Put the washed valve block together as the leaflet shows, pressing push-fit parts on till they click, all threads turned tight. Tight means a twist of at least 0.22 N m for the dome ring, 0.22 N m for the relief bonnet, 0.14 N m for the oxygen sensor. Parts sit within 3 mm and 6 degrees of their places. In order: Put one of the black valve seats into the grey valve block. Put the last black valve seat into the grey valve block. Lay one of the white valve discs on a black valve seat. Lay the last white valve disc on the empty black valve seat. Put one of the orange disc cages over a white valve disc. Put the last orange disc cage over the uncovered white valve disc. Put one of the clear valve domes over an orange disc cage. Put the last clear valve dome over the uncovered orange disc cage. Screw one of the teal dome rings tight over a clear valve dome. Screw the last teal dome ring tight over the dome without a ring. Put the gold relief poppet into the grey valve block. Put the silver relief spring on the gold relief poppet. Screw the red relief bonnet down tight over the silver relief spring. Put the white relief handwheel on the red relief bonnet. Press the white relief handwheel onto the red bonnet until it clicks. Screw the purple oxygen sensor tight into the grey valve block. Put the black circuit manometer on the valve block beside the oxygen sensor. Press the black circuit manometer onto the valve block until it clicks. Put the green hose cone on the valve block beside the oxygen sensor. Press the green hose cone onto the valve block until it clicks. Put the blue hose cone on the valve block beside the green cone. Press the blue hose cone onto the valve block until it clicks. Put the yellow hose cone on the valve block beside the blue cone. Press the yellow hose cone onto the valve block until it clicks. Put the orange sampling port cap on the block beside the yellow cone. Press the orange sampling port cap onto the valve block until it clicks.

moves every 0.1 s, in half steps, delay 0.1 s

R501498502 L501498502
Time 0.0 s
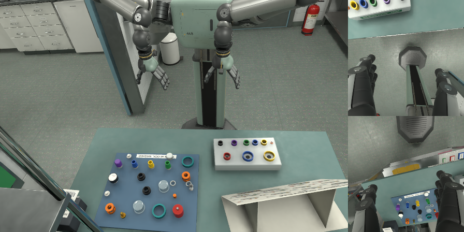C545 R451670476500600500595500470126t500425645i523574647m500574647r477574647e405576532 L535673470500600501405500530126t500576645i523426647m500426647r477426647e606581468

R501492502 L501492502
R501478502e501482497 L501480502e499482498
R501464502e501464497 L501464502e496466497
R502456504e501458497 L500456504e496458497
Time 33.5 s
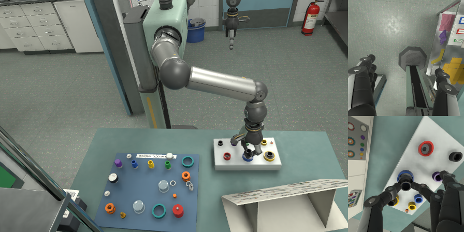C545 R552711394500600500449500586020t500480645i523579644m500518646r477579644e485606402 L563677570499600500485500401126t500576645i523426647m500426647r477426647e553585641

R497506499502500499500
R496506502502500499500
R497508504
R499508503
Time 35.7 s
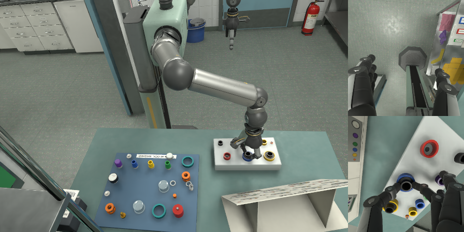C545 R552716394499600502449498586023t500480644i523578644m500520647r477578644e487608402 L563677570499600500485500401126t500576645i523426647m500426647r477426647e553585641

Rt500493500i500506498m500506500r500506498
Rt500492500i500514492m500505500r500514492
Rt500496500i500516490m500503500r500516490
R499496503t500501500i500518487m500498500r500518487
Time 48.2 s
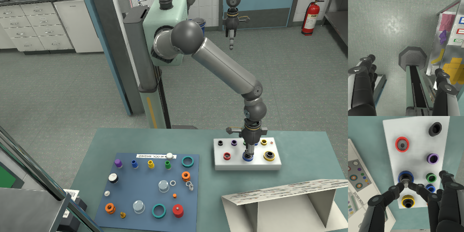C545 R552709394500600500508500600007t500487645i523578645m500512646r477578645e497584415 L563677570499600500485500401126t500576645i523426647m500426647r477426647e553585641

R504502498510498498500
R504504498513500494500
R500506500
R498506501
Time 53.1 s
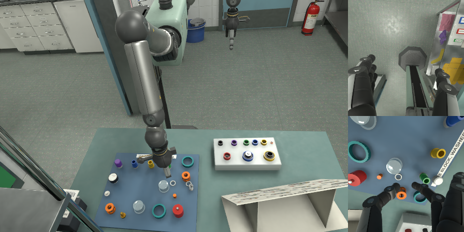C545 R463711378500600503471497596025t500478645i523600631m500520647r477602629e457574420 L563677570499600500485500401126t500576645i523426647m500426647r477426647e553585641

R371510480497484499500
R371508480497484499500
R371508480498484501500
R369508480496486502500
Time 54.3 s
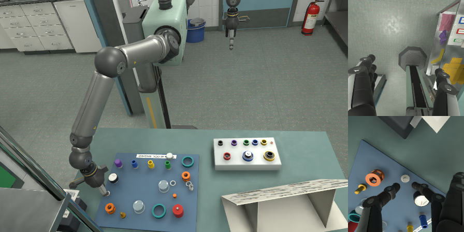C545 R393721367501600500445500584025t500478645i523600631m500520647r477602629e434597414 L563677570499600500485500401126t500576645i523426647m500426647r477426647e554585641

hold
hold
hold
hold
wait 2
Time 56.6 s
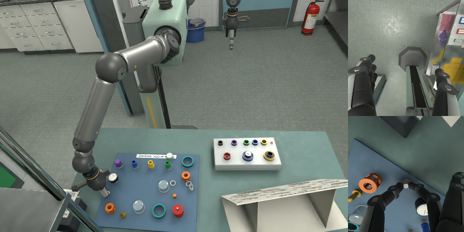C545 R393726367500600500445500584009t500485645i523600632m500512647r477602629e433602412 L563677570499600500485500401126t500576645i523426647m500426647r477426647e554585641

Ri500494504m500487494r500494505
Ri500494504m500486494r500494505
Ri500494504r500494505
Ri500493504r500493505
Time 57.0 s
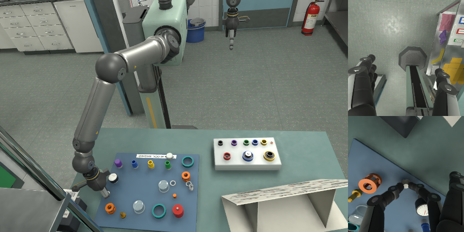C545 R393726367500600500445500584008t500486644i523594636m500512647r477597634e433602412 L563677570499600500485500401126t500576645i523426647m500426647r477426647e554585641

Ri500493504
Ri500493504
R499500503i500493504r500496503
Ri500493503r500495503
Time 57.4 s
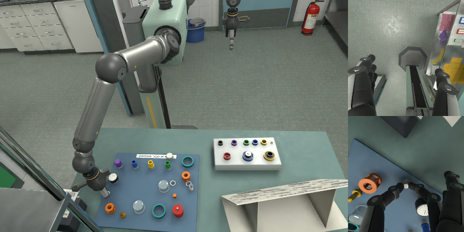C545 R393726367500600500445500584008t500487644i523585641m500512647r477589640e433602412 L563677570499600500485500401126t500576645i523426647m500426647r477426647e554585641

Rr500497502
Ri500497501r500500499
Rr500499500
hold
R501492502r500495502
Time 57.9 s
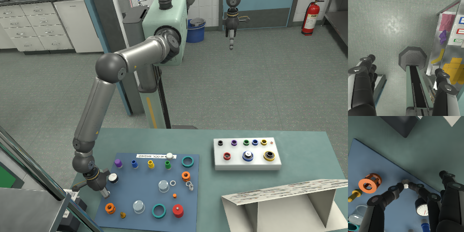C545 R393726367500600500445500584008t500487644i523578645m500512647r477585642e433602412 L563677570499600500485500401126t500576645i523426647m500426647r477426647e554585641

R505476502
R518458505r500495502
R537446509500502500500r500496502
R569452514500504500500
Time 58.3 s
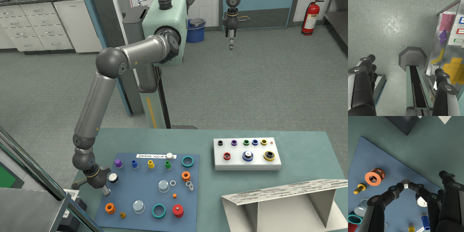C545 R396720367500600500446500584007t500487644i523578645m500512647r477580644e435597413 L563677570499600500485500401126t500576645i523426647m500426647r477426647e554585641

R602468518500510500500
R622482519500512500500
R627486520502512499500
R629486520502514499500
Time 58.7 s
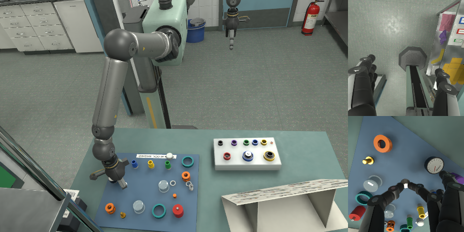C545 R419714370500600499452500588006t500487644i523578645m500511646r477578645e445584416 L563677570499600500485500401126t500576645i523426647m500426647r477426647e554585641

R628486521500514500500
R626486522500514500500
R628486523502514499500
R628486521502514499500
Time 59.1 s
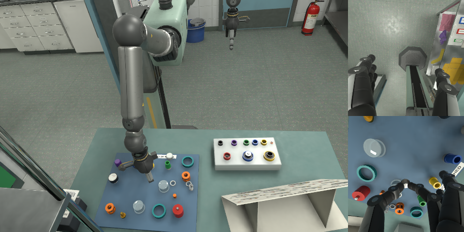C545 R447712374500600500462500593006t500487644i523578645m500511646r477577645e454576419 L563677570499600500485500401126t500576645i523426647m500426647r477426647e554585641

R628486521500514500500
R628486521500514500500
R628486521500514500500
R627486520500514500500
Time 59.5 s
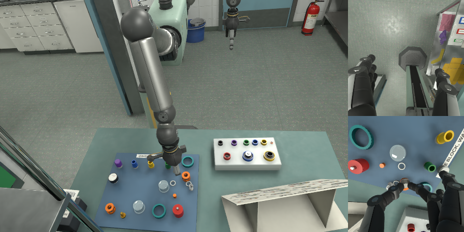C545 R476710378500600500473500596006t500487644i523578645m500511646r477577645e461573420 L563677570499600500485500401126t500576645i523426647m500426647r477426647e554585641

R628486521500514500500
R628486521500514500500
R629486520499514498500
R628486519499512498500
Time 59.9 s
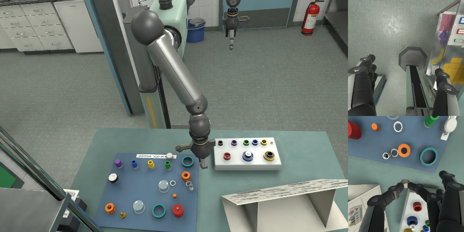C545 R504708383499600500483500599006t500487644i523578645m500511646r477577645e468574418 L563677570499600500485500401126t500576645i523426647m500426647r477426647e553585641

R627486520500512500500e564524485
R630486522500514500500e575524491
R630486522499514498500e580524495
R630488522501514497500e587524501
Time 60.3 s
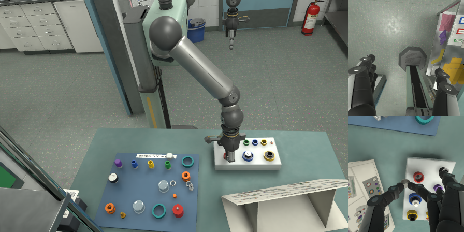C545 R533706386499600500494500600006t500487644i523578645m500511646r477577645e481579415 L563677570499600500485500401126t500576645i523426647m500426647r477426647e553585641

R630492522501514497500
R620496520499514498500
R611498518499512498500
R594500517499508498500e573534514
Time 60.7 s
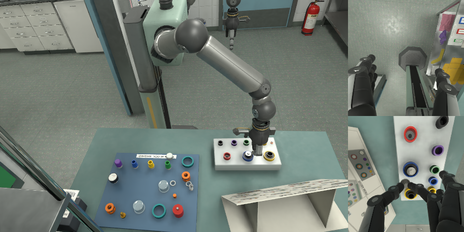C545 R560705390500600500505500600006t500487644i523578645m500511646r477577645e500584417 L563677570499600500485500401126t500576645i523426647m500426647r477426647e553585641

R571504515e555534509
R545510510e543530506
R520516506502500499500
R504514503
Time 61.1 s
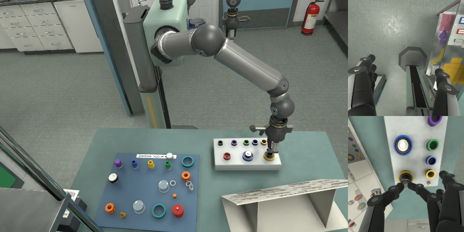C545 R575707392500600500507500600006t500487644i523578645m500511646r477577645e513590419 L563677570499600500485500401126t500576645i523426647m500426647r477426647e553585641

R498506501499500498500
hold
hold
hold
hold
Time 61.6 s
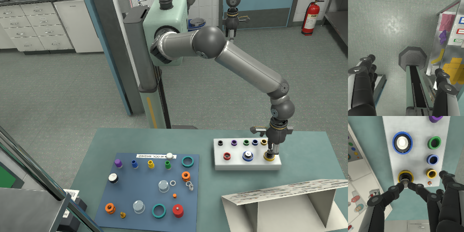C545 R575709392500600500507500600006t500487644i523578645m500511646r477577645e514592419 L563677570499600500485500401126t500576645i523426647m500426647r477426647e553585641

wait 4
R497496504
hold
hold
hold
R498498501504500500500
R500498500513500498500
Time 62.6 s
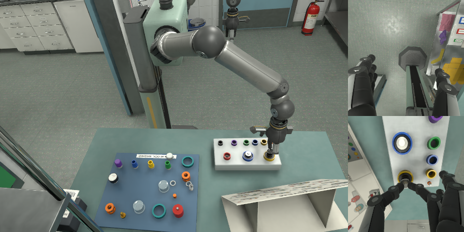C545 R575709392501600500507500600006t500487644i523578645m500511646r477577645e514592419 L563677570499600500485500401126t500576645i523426647m500426647r477426647e553585641

R501500497516500497500
R501500497517500494500
R499502498514502496500
R498504501507500497500
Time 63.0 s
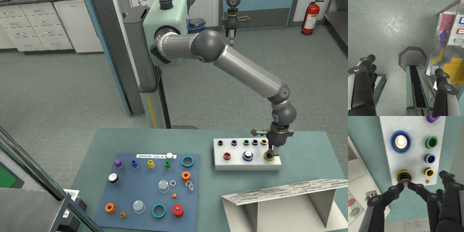C545 R575709392503599511507489599006t500487644i523578645m500511646r477577645e512595416 L563677570499600500485500401126t500576645i523426647m500426647r477426647e553585641

R499506503502500499500
R499508503
R499506503
R498506501
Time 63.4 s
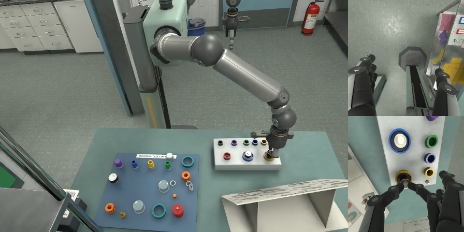C545 R575711392503599514507486599006t500487644i523578645m500511646r477577645e512597415 L563677570499600500485500401126t500576645i523426647m500426647r477426647e553585641

R496508502
R497508504
R497504504
R499498503
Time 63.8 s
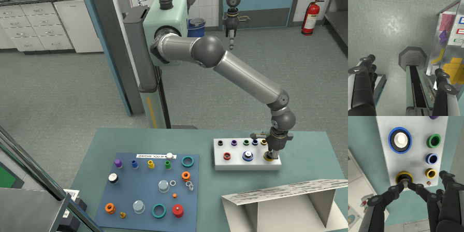C545 R575713392503599514507486599006t500487644i523578645m500511646r477577645e513598415 L563677570499600500485500401126t500576645i523426647m500426647r477426647e553585641

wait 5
Rt500506498
Rt500503499m500494497
Rt500500499m500500501
Rt500499500m500501500
hold
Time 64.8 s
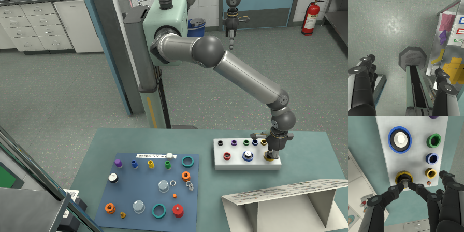C545 R575713392503599514507486599009t500486644i523578645m500513647r477577645e513598415 L563677570499600500485500401126t500576645i523426647m500426647r477426647e553585641

Rt500499500m500501499
Rt500498500
Rt500494500i500503499m500505500r500503499
Rt500493500i500512494m500505500r500513493
Ri500514492r500516490
Rt500499501i500514492m500501500r500516489
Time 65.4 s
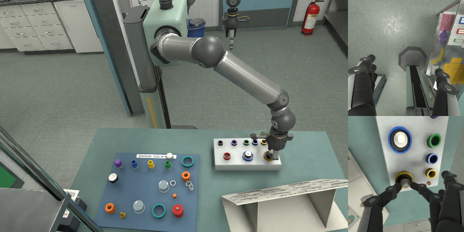C545 R575713392503599514507486599019t500480644i523585642m500517647r477585642e513598415 L563677570499600500485500401126t500576645i523426647m500426647r477426647e553585641

R491488500t500497501i500513491m500504500r500513491
R479478497t500494500i500510492m500507500r500509493
R456474492t500491500m500510500r500505496
R429474485498498501500t500489500i500504496m500511500r500503498
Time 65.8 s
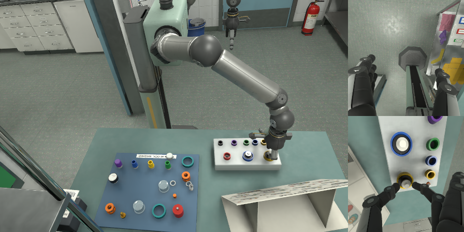C545 R572711391504599514507486599028t500476645i523599633m500522647r477600631e511597414 L563677570499600500485500401126t500576645i523426647m500426647r477426647e553585641

R403480477t500491500i500503498m500509500
R382486472497498499500
R373494470496496500500i500504496
R368500470e412482491
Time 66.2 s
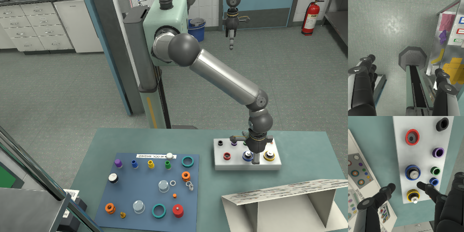C545 R551707386504599512506488599048t500467645i523600631m500532647r477603629e493591410 L563677570499600500485500401126t500576645i523426647m500426647r477426647e553585641

R368504470496498502500i500502498e420480498
R366506470496498502500e425480505
R368506470496496502500e436480510
R367508468496496502500e444478513
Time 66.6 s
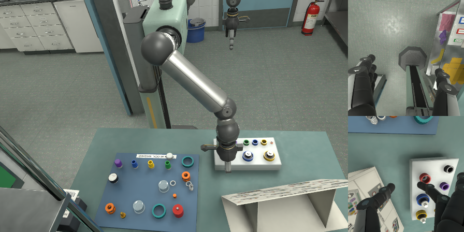C545 R522709379503599510503490599049t500466645i523603629m500533647r477602629e474587409 L563677570499600500485500401126t500576645i523426647m500426647r477426647e553585641

R366508470496498502500
R366508469496498502500
R366508470496498502500
R368508470496498502500
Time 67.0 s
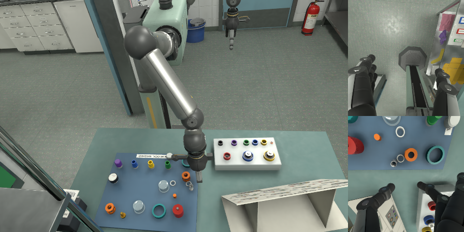C545 R493710372502600508501492600049t500466645i523603629m500533647r477602629e462582412 L563677570499600500485500401126t500576645i523426647m500426647r477426647e553585641

R368508470496498502500
R367508468496498502500
R370506469496498500500
R368508470497496499500
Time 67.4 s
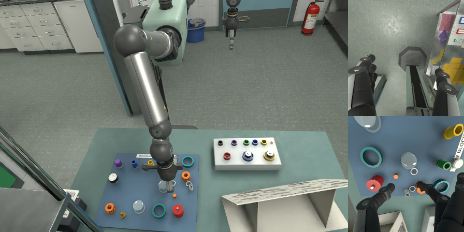C545 R465712364501600505499495600049t500466645i523603629m500533647r477602629e454582414 L563677570499600500485500401126t500576645i523426647m500426647r477426647e553585641

R366508470496496500500
R366508470
R368508470496498502500
R370510469496498500500
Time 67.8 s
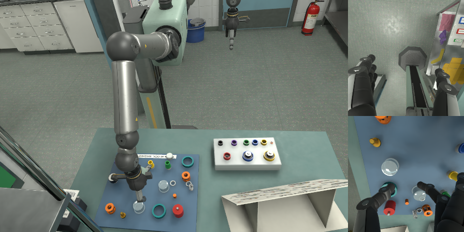C545 R439714358501600503497497600049t500466645i523603629m500533647r477602629e447586414 L563677570499600500485500401126t500576645i523426647m500426647r477426647e554585641

R375510471496498500500
R383506474
R401506478496498502500
R424510485
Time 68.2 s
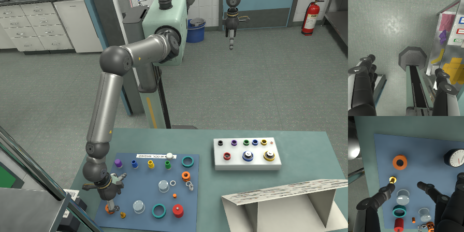C545 R412715352501600501495499600049t500466645i523603629m500533647r477602629e439596412 L563677570499600500485500401126t500576645i523426647m500426647r477426647e554585641

R454514491
R476518496
R494514501
R499506503
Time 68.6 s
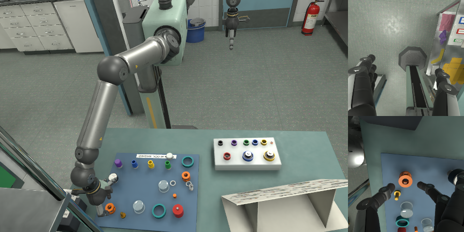C545 R401719349500600500494500600049t500466645i523603629m500533647r477602629e434604411 L563677570499600500485500401126t500576645i523426647m500426647r477426647e554585641

R499500503
hold
hold
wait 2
R498508501
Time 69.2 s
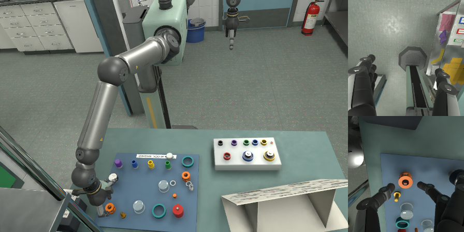C545 R401720349500600500494500600049t500466645i523603629m500533647r477602629e434604411 L563677570499600500485500401126t500576645i523426647m500426647r477426647e554585641

R500518500
R500522500
R498518501
hold
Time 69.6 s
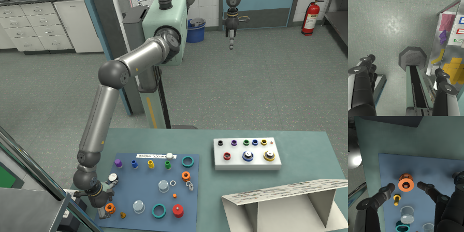C545 R401724349500600500494500600049t500466645i523603629m500533647r477602629e434607410 L563677570499600500485500401126t500576645i523426647m500426647r477426647e554585641

R499500503
hold
Rt500502500m500498500
Rt500505500m500495500
hold
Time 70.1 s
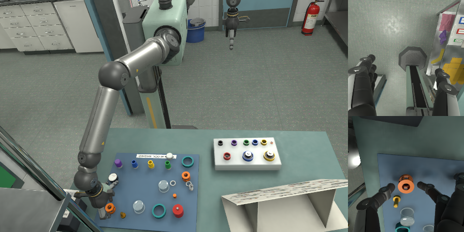C545 R401724349500600500494500600049t500466645i523603629m500532647r477602629e434608410 L563677570499600500485500401126t500576645i523426647m500426647r477426647e554585641

Rt500505500m500495500
Rt500505500m500495500
Rt500505500m500495500
Rt500505500m500495500
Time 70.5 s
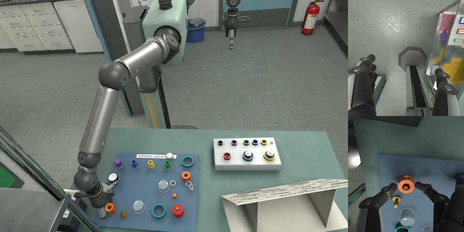C545 R401724349500600500494500600039t500471645i523603629m500527647r477602629e434608410 L563677570499600500485500401126t500576645i523426647m500426647r477426647e554585641

Rt500505500m500495500
Rt500502499i500499501m500496499
Rt500505498i500496504m500491497r500498502
Rt500508497i500494505m500486495r500494505
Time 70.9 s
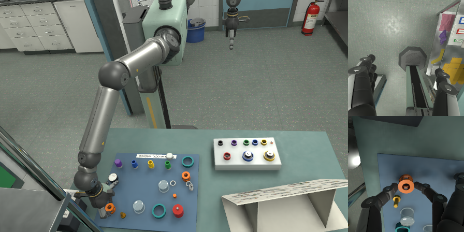C545 R401724349500600500494500600032t500474645i523602629m500524647r477602629e434608410 L563677570499600500485500401126t500576645i523426647m500426647r477426647e554585641

Ri500494505r500494505
Rt500509498i500494505m500487496r500494505
Ri500494505r500494505
Ri500493505r500494505
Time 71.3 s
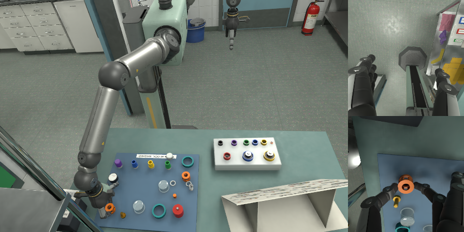C545 R401724349500600500494500600030t500475645i523596635m500523646r477596635e434608410 L563677570499600500485500401126t500576645i523426647m500426647r477426647e554585641

Rr500494504
hold
R499496503i500496503
R506484504i500495503
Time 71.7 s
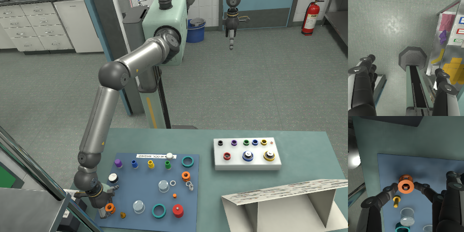C545 R401724349500600500494500600030t500475645i523589640m500523646r477586642e434608410 L563677570499600500485500401126t500576645i523426647m500426647r477426647e554585641

R514468507i500496502r500503498
R532452511i500499500
R555446518i500499501
R583458525500502500500i500496502
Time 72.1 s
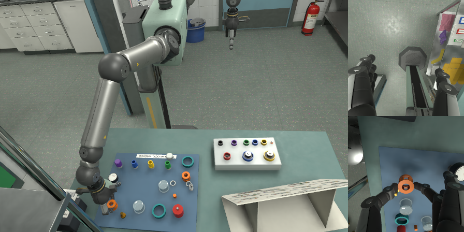C545 R407717350500600500494500600030t500475645i523585642m500523646r477585642e436601411 L563677570499600500485500401126t500576645i523426647m500426647r477426647e554585641

R607472529i500497501
R619482532502502499500i500501499
R622486533502504499500i500499500
R620486534i500497501
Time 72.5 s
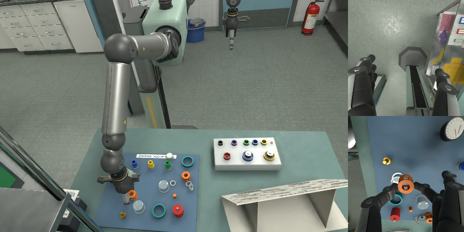C545 R430712356500600500496500600030t500475645i523583643m500523646r477585642e445587414 L563677570499600500485500401126t500576645i523426647m500426647r477426647e554585641

R623486535500502500500
R623486535500502500500i500496501
R621486536
R621486536500502500500
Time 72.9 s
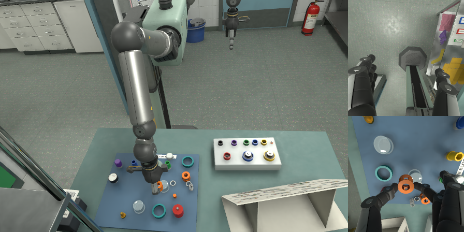C545 R457710363500600500498500600030t500475645i523578645m500523646r477586642e452580416 L563677570499600500485500401126t500576645i523426647m500426647r477426647e554585641

R622486533
R622486533502504499500
R622486533
R620486534
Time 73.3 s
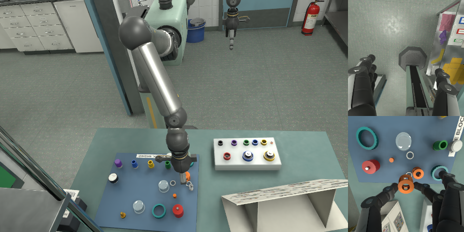C545 R485707369500600500501500600030t500475645i523577645m500523646r477586642e459577417 L563677570499600500485500401126t500576645i523426647m500426647r477426647e554585641

R620486534500502500500
R623486535
R620486534499504498500e557514489
R622486533
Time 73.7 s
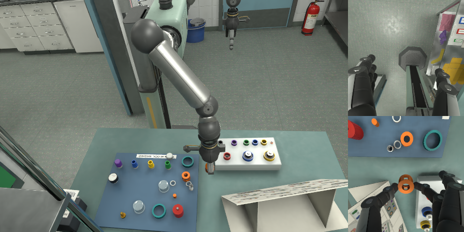C545 R512705376500600500502500600030t500475645i523577645m500523646r477586642e467579414 L563677570499600500485500401126t500576645i523426647m500426647r477426647e554585641

R622486533500502500500
R622486533500502500500
R623486535e587514505
R623486535499502498500e595510514
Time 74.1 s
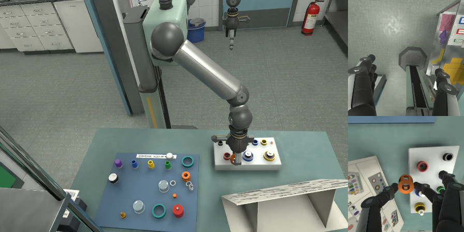C545 R539703383500600500505500600030t500475645i523577645m500523646r477586642e482582413 L563677570499600500485500401126t500576645i523426647m500426647r477426647e553585641

R621486536499504498500
R608486533
R595490528502502499500
R575494522
